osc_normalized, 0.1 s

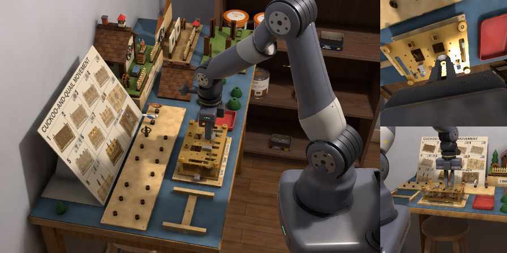R 357 -251 88, -1 0 -100, -21 -98 0, 13. Camera 461 956 1160, -3 -76 -65, -100 3 0

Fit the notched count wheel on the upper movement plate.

[0.002, 0.000, 0.000, 0.000, 0.000, 0.000, 0.52]
